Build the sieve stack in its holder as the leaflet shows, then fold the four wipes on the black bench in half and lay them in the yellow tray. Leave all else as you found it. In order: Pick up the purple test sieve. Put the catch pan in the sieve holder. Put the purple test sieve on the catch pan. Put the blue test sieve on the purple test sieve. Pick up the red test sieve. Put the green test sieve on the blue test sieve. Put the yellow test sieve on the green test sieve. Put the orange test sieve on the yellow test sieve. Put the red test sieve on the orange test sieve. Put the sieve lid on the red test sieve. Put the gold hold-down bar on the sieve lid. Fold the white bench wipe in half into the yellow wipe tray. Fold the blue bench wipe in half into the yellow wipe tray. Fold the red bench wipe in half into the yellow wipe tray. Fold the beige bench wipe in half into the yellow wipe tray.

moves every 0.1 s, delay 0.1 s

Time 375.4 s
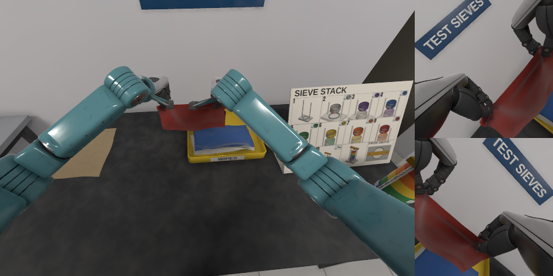C548 R512590370499595531496469595000t515538625i522551626m505550626e564581290 L469590372503595531489531405000t515465625i522451625m503452626e411574285 E500548

hold
hold
hold
hold
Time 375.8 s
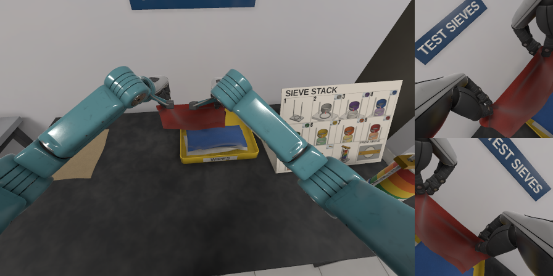C548 R513590370499595531496469595000t515538625i522551626m505550626e568581290 L470590372503595531489531405000t515465625i522451625m503452626e415574286 E500548

hold
hold
hold
hold
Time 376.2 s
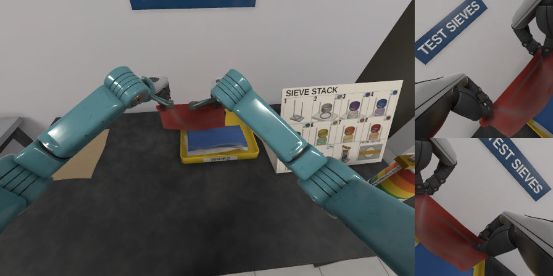C548 R513590370499595531496469595000t515538625i522551626m505550626e567581290 L470590372503595531489531405000t515464625i522451625m503452626e415574286 E500548

hold
hold
R508500503501499500500 L508500502501499500500
R516500507501498500500 L516500504501498500500
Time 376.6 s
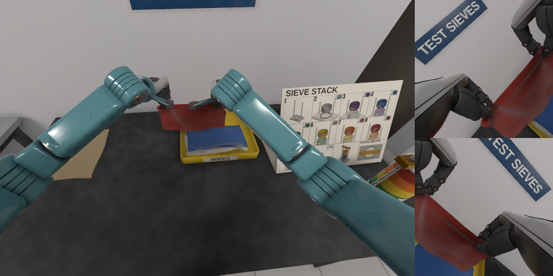C548 R513590370499595531496469595000t515538625i522551626m505550626e567581290 L470590372503595531490531406000t515464625i522451625m503453626e415574286 E500548

R519501509501498500500 L520500506501498500500
R518501509501498500500 L519501507501498500500
R517501510501498500500 L518502507502498500500
R517501510501498501500 L517501508502498500500
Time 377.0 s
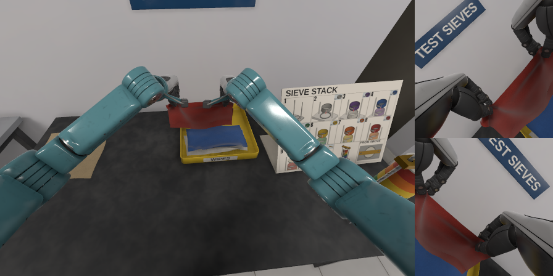C548 R520591374498595533493467594000t515538625i522551626m505550626e573581290 L478591375503595532493532406000t515464625i522451625m503453626e422575289 E500548

R516501511502498501500 L516501509502498500500
R515502512502498500500 L516502509502498500500
R514502513502498500500 L515503510502498500500
R513502514502497500500 L513503511502497500500
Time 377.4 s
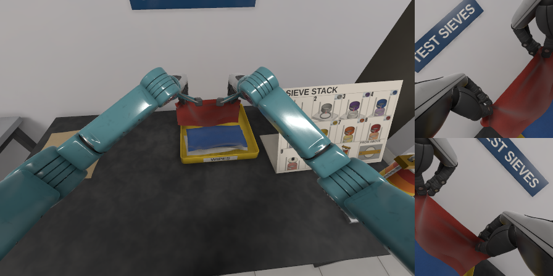C548 R527591379497594535491465593000t515538625i522551626m505550626e577580289 L485591379501594535495535406000t515464625i522451625m503453626e429575291 E500548

R512503514501497500500 L511503512502497500500
R511503515501498501500 L510503512502498500500
R508503516502498501500 L508504514502498500500
R506504517503498500500 L506505516503498500500
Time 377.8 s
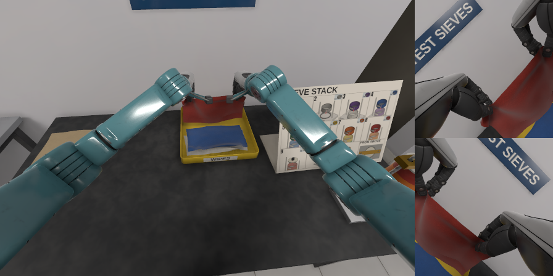C548 R532592386495593536487463592000t515538625i522551626m505550626e580579290 L490593384500593537499537407000t515464625i522451625m503453626e437574293 E500548

R505505519503498500500 L505507518503498500500
R505507521503498501500 L504509520504498500500
R504509523504498501500 L502511521504499500500
R502511523504498500500 L501513521504499500500
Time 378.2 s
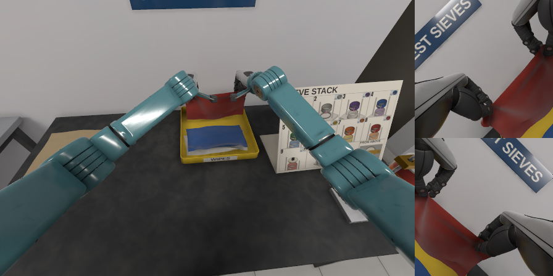C548 R534595395493591540485460590000t515538625i522551626m505550626e578576292 L491596392499591542502542409000t515464625i522451625m503453626e444572295 E500548

R499513523503499500500 L499515520503499500500
R499516520503500501500 L498517516502499500500
R499518512 L499519506502500500500
R500519504502500500500 L501519495
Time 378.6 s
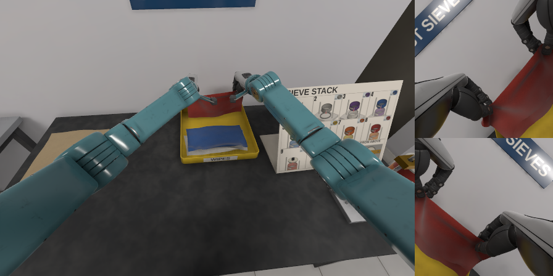C548 R534601404492590544484456588000t515538625i522551626m505550626e572572295 L491603400498589545503545411000t515464625i522451625m503453626e451569296 E500548

R501519493 L501519486e490514493
R502519484 L501517482
R503517480 L501515480
R502515480 L502513480
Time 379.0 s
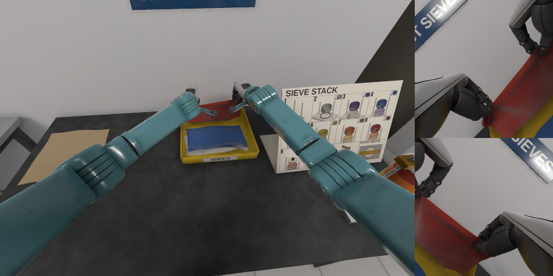C548 R534609400492589545484454587000t515538625i522551626m505550626e572577292 L492611394498589546502546411000t515464625i522451625m503453625e448575293 E500548

R502513479 L502511480
R502511478e516516485 L502510479
R502510478 L502509479
R502510479 L502509480
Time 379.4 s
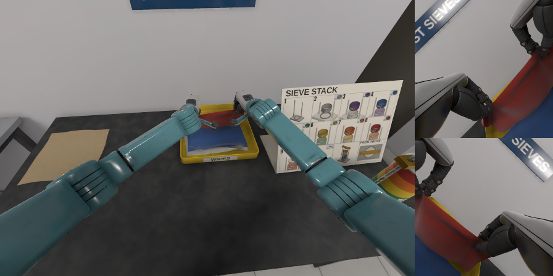C548 R535614391492589545484454587000t515538625i522551626m505550626e578585285 L493615385498589546502546411000t515464625i522451625m503453625e444582288 E500548

R502511481 L501510482
R502511483 L502512484
R502513484 L502513485
R502514485 L501513486
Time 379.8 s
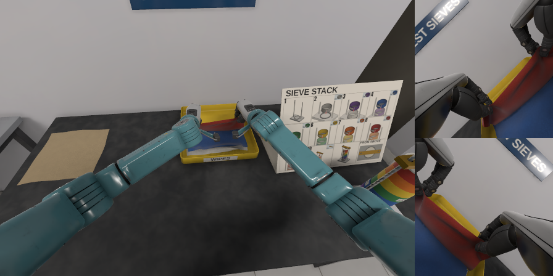C548 R536619383492589545484454587000t515538625i522551626m505550626e582591279 L494620377498589546502546411000t515464625i522451625m503453625e441587284 E500548

R502513486 L501513486499500500500
R501512487499500500500 L501512487e496505494
R501513487 L501513488e496505495
R501513488499500500500 L501512489499500500500
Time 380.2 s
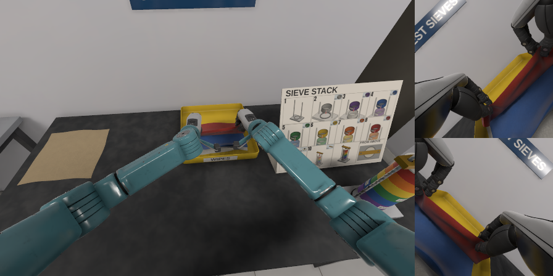C548 R537625377492589544484455588000t515538625i522551626m505550626e584595273 L494625372498589545502545411000t515464625i522451625m503453625e439591281 E500548

R501513488 L501512489
R501511488499499500500 L501511489499500500500
R502511488498500499500 L501510488498500500500
R502509489498500499500 L501509488
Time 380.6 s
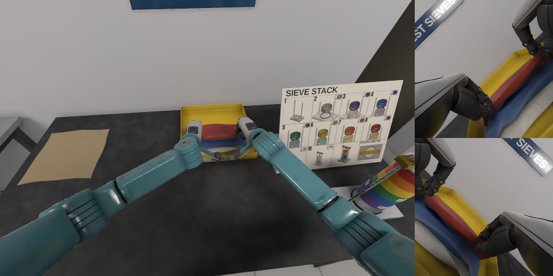C548 R537630371492590543483456588000t515538625i522551626m505550626e586598269 L495630367499590544502544410000t515464625i522451625m503453625e438593278 E500548

R501506492 L501506493499500500500
hold
L500500500
hold
hold
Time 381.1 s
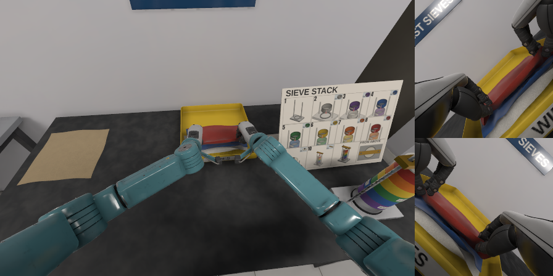C548 R538632369492591542483457589000t515538625i522551626m505550626e586599266 L495632364499591542502542409000t515464625i522451625m503453625e438595276 E500548

hold
Rt501512496i498494497m500497498 Lt501488496i499507497m501502498
Rt501504498i499501499m499504499 Lt501495498i499499499m501495499
Rt501495499i499510500m499511500 Lt500503499i499489500m501488500
Rt501491500i500513501m500512500 Lt500507500i499488500m500488500
Rt500490500i500511500m500510500 Lt500508500i500488500m500487500
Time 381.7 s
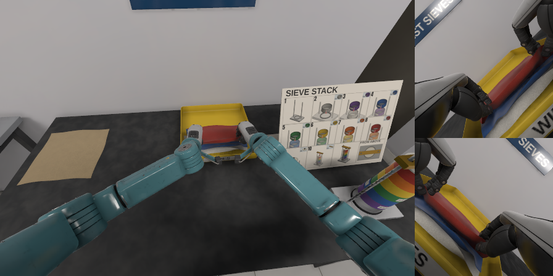C548 R538632369493591542483458589000t515539624i521554625m504554625e586599266 L495632364499591542502542409000t515462624i521447625m504448625e438595276 E500548

Rt500495500i500505500 Li500494500m500493500
Rm500502500 Lt500501500i500498500
hold
hold
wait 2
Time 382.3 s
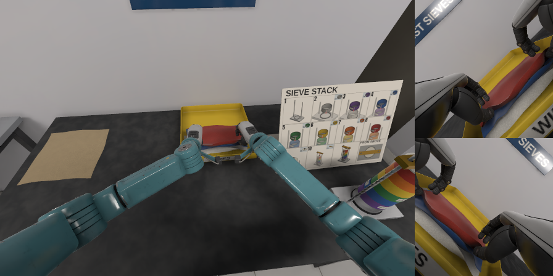C548 R538632369492591542483458589019t515530624i521564626m504564625e586599266 L495632364499591542502542409018t515469624i521437625m504436625e438595276 E500548

hold
R500500500498500500500 L500500499498500500500
R500500499494500499500 L500499499494500500500
R500499498491500498500 L501498498491500500500
R500499497490500498500 L501499497490500499500
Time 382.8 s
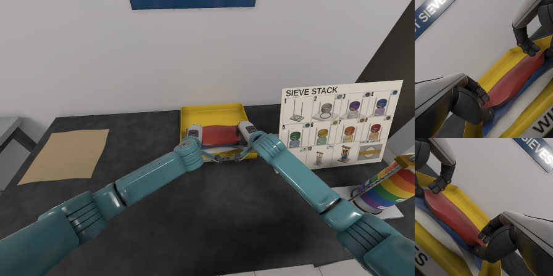C548 R538632368493593537483463591019t515530624i521564626m504564625e587598268 L495632363499593537503537407018t515469624i521437625m504436625e438594277 E500548

R500498496489500498500 L500499496489500499500
R500498495489500498500 L500498495489500500500
R500498494488500498500 L501498493488500500500
R501499491487500498500 L502498492487500500500
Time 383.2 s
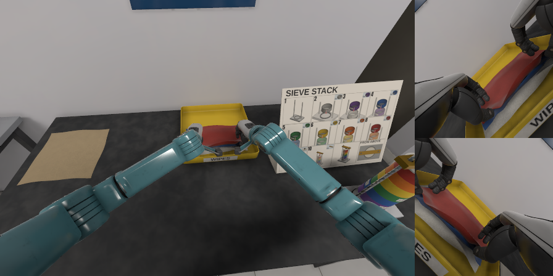C548 R538631366496598521482478596019t515530624i521564626m504564625e587595272 L495632361499598522503522402018t515469624i521437625m504436625e439592279 E500548

R501498490488500498500 L502498491488500500500
R501496491489500498500 L501497491489500500500e501493507
R500491492491500499500 L500491492491500500500
R500485493494500499500 L500485492494500500500
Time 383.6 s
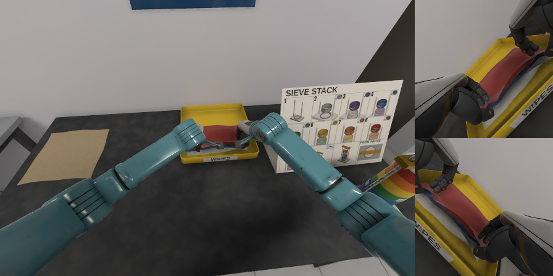C548 R539630361499600504482496598019t515530624i521564626m504564625e587592276 L496630356500600505503505400018t515469624i521437625m504436625e440590282 E500548

R501481492 L500481492
R501481492e508495501 L500481492
R500482492501500500500 L500482492501500500500
R498482492502500500500 L499482492
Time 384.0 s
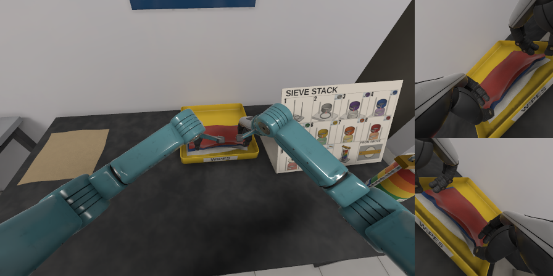C548 R539622357500600501482499598019t515530624i521564626m504564625e588590278 L496622353500600502503502400018t515469624i521437625m504436625e439588283 E500548

R497483491502500501500 L498483492502500500500
R498485492 L497485492
R498486492501500500500 L497487491502500500500
R498487492502500500500 L498487491
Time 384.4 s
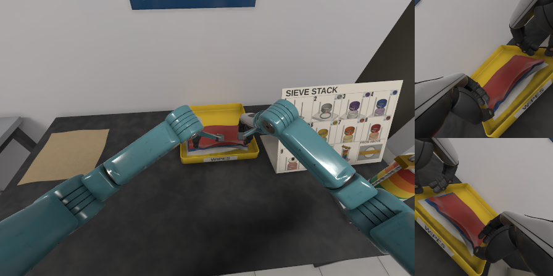C548 R538615354499600504482496598019t515530624i521564626m504564625e590590277 L495615349500600504503504400018t515469624i521437625m504436625e437588283 E500548

R498488491502500500500 L498488491502500501500
R498490490502500500500 L498490491
R498491490502500501500 L498491490501500500500
R498492490 L498492490502500500500
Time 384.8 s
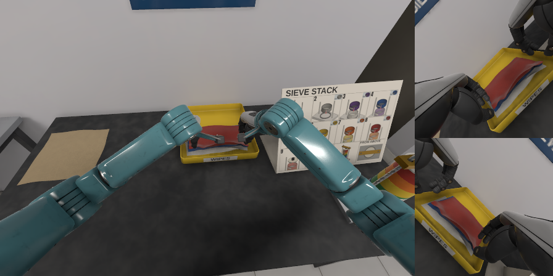C548 R537610350499600507482493598019t515530624i521564626m504564625e592590276 L494611345500600507503507400018t515469624i521437625m504436625e435588283 E500548

R499494492501500500500 L499494492
R500497496
hold
hold
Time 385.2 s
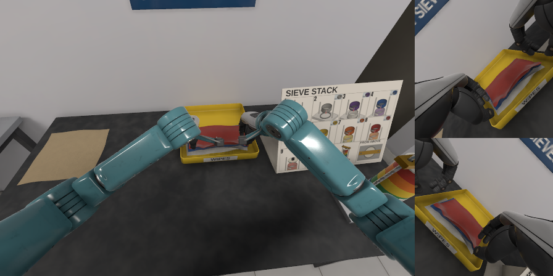C548 R537608347499600509482491598019t515530624i521564626m504564625e593590275 L494608343500600509503509400018t515469624i521437625m504436625e434589282 E500548

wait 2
R499500500
R499500501
R499500501
hold
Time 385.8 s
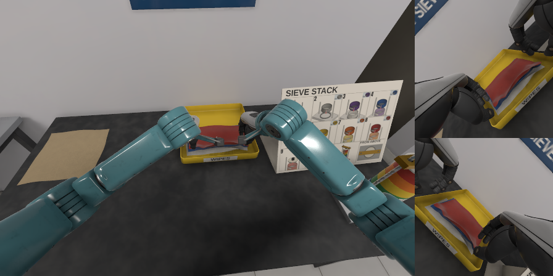C548 R536608347499600509482491598019t515530624i521564626m504564625e593590275 L494608343500600509503509400018t515469624i521437625m504436625e434589282 E500548

hold
hold
B500503500
B500509502
B499518504
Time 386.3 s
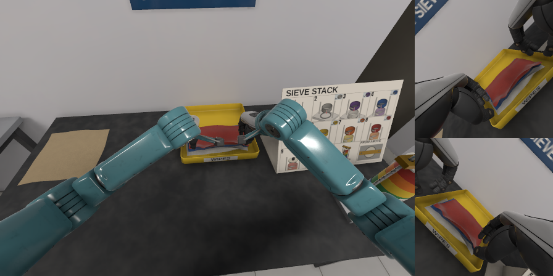C548 R536608348498600509482491598019t515530624i521564626m504564625e592590275 L494608343499600509503509400018t515469624i521437625m504436625e434589282 E500548

L498500500 B499528506
B499538507
B499546509
B498552510
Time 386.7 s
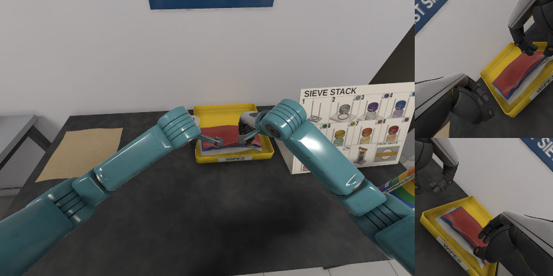C548 R536608348498600509482491598019t515530624i521564626m504564625e595590275 L494608343499600509503509400018t515469624i521437625m504436625e436589282 E500548

B498557511
B498561512
B497565513
B497567513
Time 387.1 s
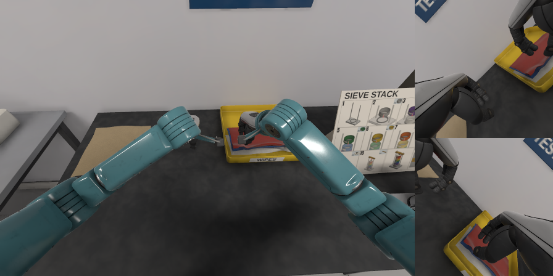C548 R536608347498600508482491598019t515530624i521564626m504564625e596590275 L494608343500600509503509400018t515469624i521437625m504436625e438589282 E500548

B497566513
B498565513
B498563513
B498559512
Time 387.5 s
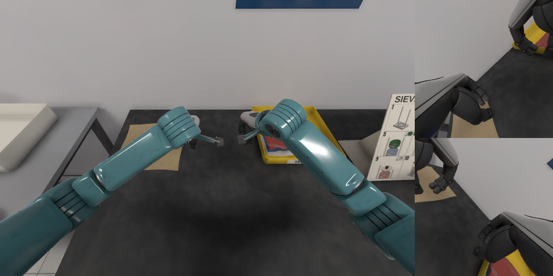C548 R536608348499600509482491598019t515530624i521564626m504564625e596590275 L494608343500600509503509400018t515469624i521437625m504436625e438589282 E500548

B498553510
B498546509
B498539508
B499531506
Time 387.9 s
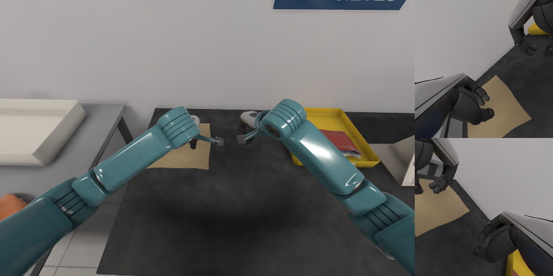C548 R536608347499600509482491598019t515530624i521564626m504564625e595590275 L494608343500600509503509400018t515469624i521437625m504436625e436589282 E500548

B500522504
B500512503
hold
hold
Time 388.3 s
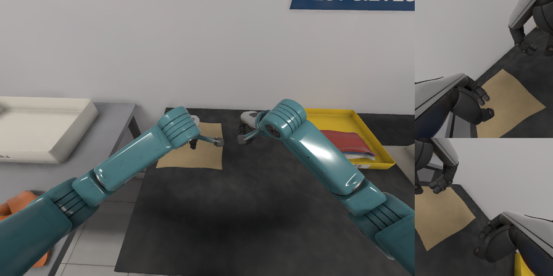C548 R536608347499600509482491598019t515530624i521564626m504564625e593590275 L494608343500600509503509400018t515469624i521437625m504436625e434589282 E500548

hold
hold
hold
R494501502t500495500i500504500m500504500 L494500503t500505500i500495500m500496500
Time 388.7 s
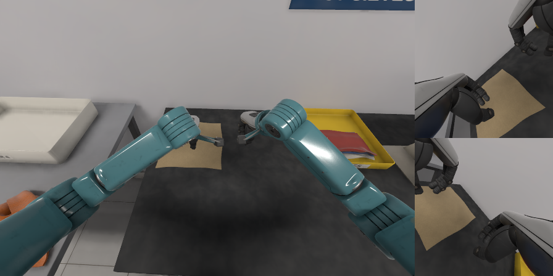C548 R536608347499600509482491598019t515530624i521564626m504564625e593590275 L494608343500600509503509400018t515469624i521437625m504436625e434589282 E500548

R488501505500501500500t500490500i500510500m500510500 L488500507500501500500t500511500i500490500m500490500
R484502507499502500500t500485500i500515500m500515500 L484502510499502500500t500516500i500485500m500485500
R483503507t500483500i500517500m500517500 L483502511t500518500i500483500m500483500
R482503508500502500500t500482500i500517500m500518500 L482502512500502500500t500518500i500482500m500482500
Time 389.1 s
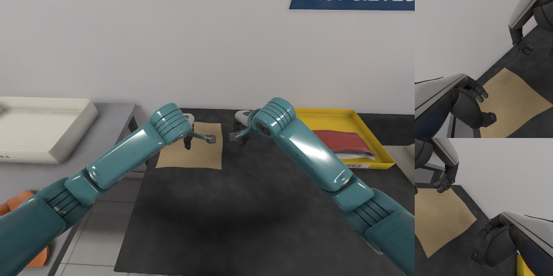C548 R531609350499600508483492598042t515519624i521576626m504576625e588590277 L489609346500600508501508400042t515482624i521424625m504424625e431588282 E500548

R481504509500502500500t500485500i500514500m500514500 L481504512499502500500t500514500i500486500m500486500
R479507510499502500500 L479506514499502500500
R478509511499502500500 L478508516499502500500
R479510511499503500500 L478510517499502500500
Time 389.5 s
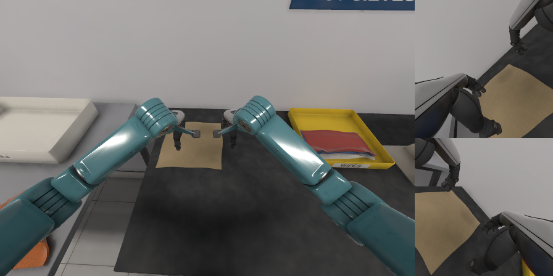C548 R522612354499600506486494599075t515502624i521592626m504592625e580590281 L480611351500600507498507400075t515498624i521408625m504408625e425587281 E500548

R480511512499503500500 L479511517499503500500
R481513513500503500500 L481513517500503500500
R484515513500503500500 L483514516500503499500
R488516512499503500500 L487516515499503499500
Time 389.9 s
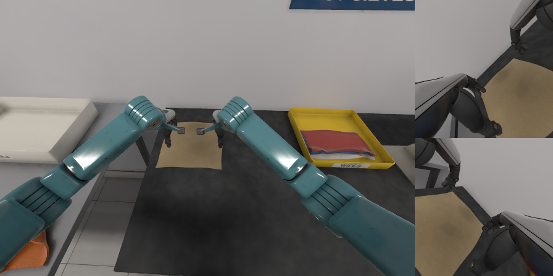C548 R514617359499600505491495599076t515501624i521592626m504592625e570588284 L471616359500600505494505400076t515499624i521408625m504407625e421585280 E500548

R492515512499503500500 L491516515499503500500
R495515511499503500500 L495515514499503500500
R498515510 L498515512
R500514509500501500500 L499515510499501500500
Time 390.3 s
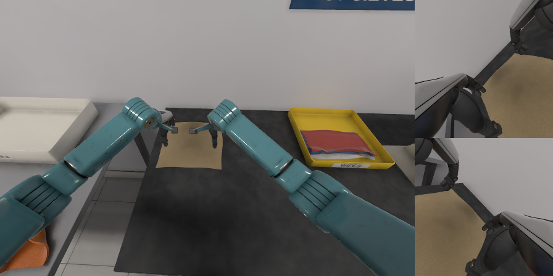C548 R511624364500600503495497600076t515501624i521592626m504592625e563587285 L468623365501600503489503401076t515499624i521408625m504407625e421585281 E500548

R500514508499500500500 L500515509
R500514507 L501515508
R500513506 L500514506499500501500
R500512505500500500500 L500513505
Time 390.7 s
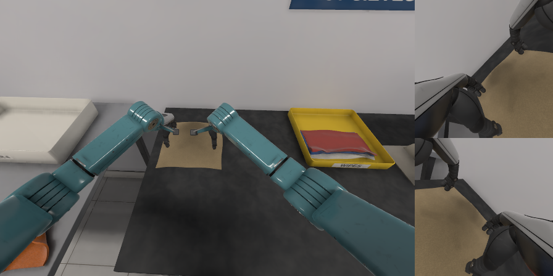C548 R511630367500600502495498600076t515501624i521592626m504592625e560585286 L468630368500600502489502401076t515499624i521408625m504407625e424585282 E500548

R500511504499500500500 L500511505
L500507503
R500502501
hold
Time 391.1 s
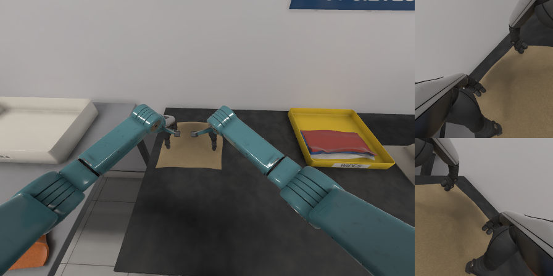C548 R511633368500600501495499600076t515501624i521592626m504592625e558585286 L468633370500600501489501401076t515499624i521408625m504407625e427585283 E500548

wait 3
R501500500
hold
R501500500
hold
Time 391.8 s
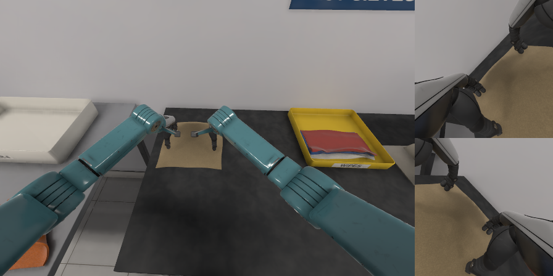C548 R511633369500600501495499600076t515501624i521592626m504592625e558585287 L468633370500600501489501401076t515499624i521408625m504407625e426585283 E500548

hold
R500502500 L500502500
R500504500 L500504501
R500506501 L500506501
R499507501 L500507500
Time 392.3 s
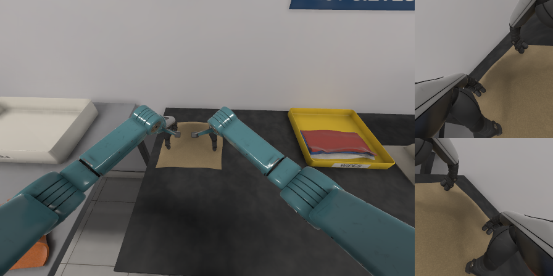C548 R511635369500600501495499600076t515501624i521592626m504592625e558585286 L468634370500600501489501401076t515499624i521408625m504407625e427585283 E500548

R499507500e501499501 L500508500
R500508500e503498502 L500508500
R501506501e503497502 L500507500499500500500
R500504500e502498502 L500505500
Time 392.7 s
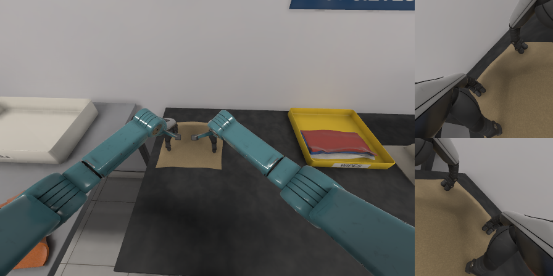C548 R511638369500600501495499600076t515501624i521592626m504592625e558584287 L468638370500600501489501401076t515499624i521408625m504407625e428586283 E500548

R500502500e501499501 L500502500
R500502500e501500500
hold
hold
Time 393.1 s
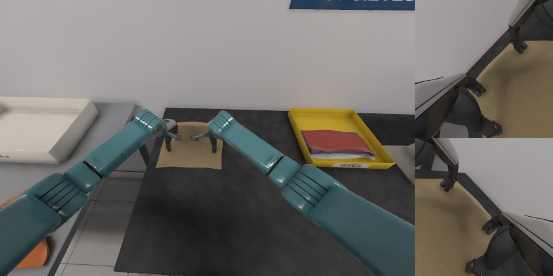C548 R511638369500600501495499600077t515501624i521592626m504592625e559584288 L468638370500600501489501401076t515499624i521408625m504407625e428586283 E500548

hold
Rt500504500i500499499m500497500 L500502500t500497500i500502500m500503501
R500503500t500509500i500493499m500491500 L500503500t500491500i500508500m500509500
Rt500513500i500489500m500488500 Lt500488500i500512500m500512500
Rt500513500i500487500m500488500 Lt500488500i500512500m500512500
Rt500512500i500487500m500488500 Lt501488500i500512500m500512500
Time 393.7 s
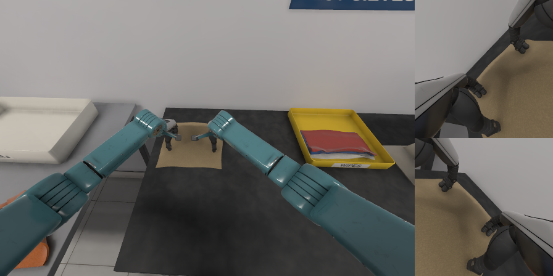C548 R511638369500600501495499600067t515505624i521586625m504587625e558584288 L468638370500600501489501401066t515494624i521415625m504412625e428586283 E500548

Rt500501500i500497500m500496500 Lt501489500i500506500m500511500
Rt501506500i500499500 Lt501489500i500505500m500505500
Rt501512499i500497499m500498499 Lt500496500i500503500
Rt501515499i500494499m500497499 Lt501496500i500505500m500501500
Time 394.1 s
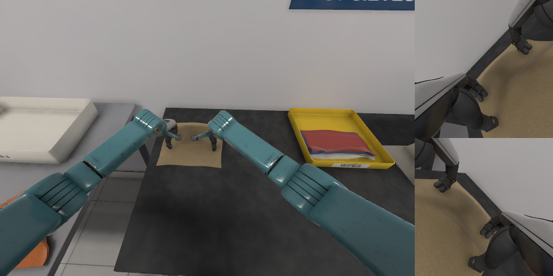C548 R511638369500600501495499600053t515510624i521577625m504579625e558584288 L468638370500600501489501401047t515486625i521422626m504425625e428586283 E500548

Rt501514499i500494500m500496500 Lt501491499i500508499m500503500
Rt501513499i500495500m500496500 L499503501499500500500t501488498i500511498m500504499
Rt501513499i500495500m500496500 Lt501488498i500511498m500505499
R501503501500500500500t500498501i500502501m500497501 Lt501490498i500509498m500505499
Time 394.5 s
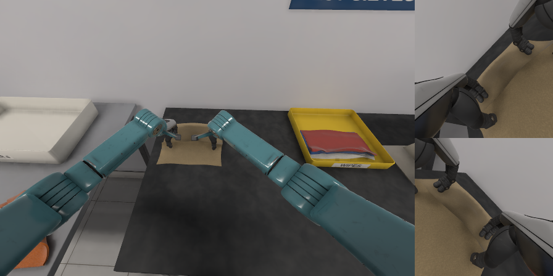C548 R511638369500600500495500600039t515518624i521570625m504575625e558584288 L468638371500600500489500401034t515478624i521429625m504428625e428586283 E500548

Rt500503500i500500501m500500501 Lt500494499i499507499m500504500
Rt501509499i500496499m500499500 Lt500497500m500503500
Rt501514498i500493498m500497499 Lt500501501i500501501
Rt501511499i500494499 Lt500503501
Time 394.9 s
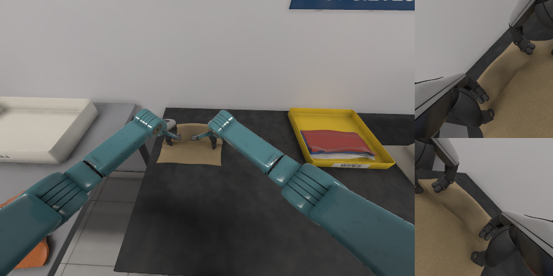C548 R511638369500600500495500600035t515520624i521567625m504572625e558583288 L468638371500600500489500401022t516471623i520436624m504432624e428586283 E500548

Rt501507499i500498500m500498500 Lm500503500
Rt500497501i500509502m500502501 Lt499503501
Li500499501m500501501
Rt500496501
